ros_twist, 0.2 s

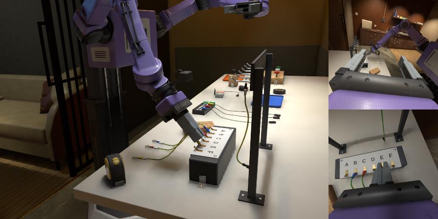R 627 -437 89, 67 2 -74, 7 -100 4, 4. L 568 92 423, -17 -98 -7, -99 17 3, 94. Camera 896 -1022 354, -51 81 -29, 85 52 -4

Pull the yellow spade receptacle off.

right_twist: {linear: {x: 0.004, y: -0.029, z: 0.003}, angular: {x: 0.34, y: 0.03, z: 0.30}}
right_gripper: {position: 0.000}
left_twist: {linear: {x: 0.001, y: 0.001, z: 0.000}, angular: {x: 0.00, y: 0.00, z: 0.00}}
left_gripper: {position: 0.094}
